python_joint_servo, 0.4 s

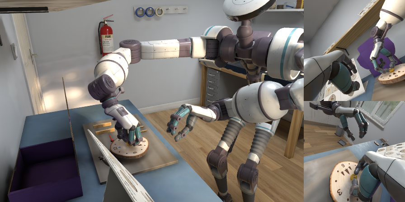R joints 121 40 -99 80 124 -62 -64, 798 -125 52, 0 -2 -100, -7 100 -2, 7, tips 24 38 133, 27 75 135, 9 56 82. L joints -52 143 54 132 -20 -91 116, 702 37 126, 81 -10 -58, -57 8 -82, 31, tips 21 -32 153, 30 -83 155, 6 -84 154. Torso joints 385. Base. Camera 1281 524 551, -64 -67 -37, -72 70 -2
right.servo_j([2.115, 0.695, -1.731, 1.404, 2.165, -1.081, -1.116])
right.gripper.move(0.007)
right.move_thumb(0.024, 0.038, 0.133)
right.move_index(0.027, 0.075, 0.135)
right.move_middle(0.009, 0.056, 0.082)
left.servo_j([-0.916, 2.490, 0.937, 2.311, -0.355, -1.594, 2.031])
left.gripper.move(0.031)
left.move_thumb(0.021, -0.032, 0.153)
left.move_index(0.030, -0.083, 0.155)
left.move_middle(0.006, -0.084, 0.154)
torso.move(0.385)
base.move(0.000, 0.000, 0.000)

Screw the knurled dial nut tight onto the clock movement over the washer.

right.servo_j([2.264, 0.783, -1.945, 1.642, 1.885, -0.677, -0.365])
right.gripper.move(0.000)
right.move_thumb(0.026, 0.046, 0.130)
right.move_index(0.028, 0.067, 0.132)
right.move_middle(0.009, 0.055, 0.079)
left.servo_j([-0.915, 2.490, 0.938, 2.312, -0.355, -1.595, 2.031])
left.move_index(0.030, -0.083, 0.154)
left.move_middle(0.006, -0.084, 0.155)
